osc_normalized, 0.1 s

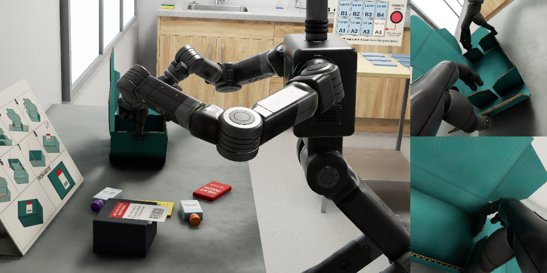R 502 -131 926, 11 19 -98, 99 0 12, 96, tips 15 -19 119, 21 100 126, 5 113 122, -13 99 122, -28 97 106. L 499 154 965, 3 -23 -97, -13 96 -23, 54, tips 15 -12 125, 24 -81 126, 7 -80 126, -10 -40 66, -22 -39 59. Base. Camera 332 1827 1490, -1 -95 -30, -100 -1 4

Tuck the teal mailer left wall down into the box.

[0.000, -0.002, 0.000, 0.000, 0.000, 0.000, -0.96, 0.000, 0.000, 0.000, 0.000, 0.000, 0.000, 0.000, 0.000, 0.000, 0.000, 0.000, 0.000, 0.000, 0.000, 0.000, 0.007, -0.093, 0.031, 0.052, 0.011, -0.001, -0.10, 0.000, 0.000, 0.000, 0.000, 0.000, 0.000, 0.000, 0.000, 0.000, 0.000, 0.000, 0.000, 0.000, 0.000, 0.000, 0.000, 0.000, 0.000]
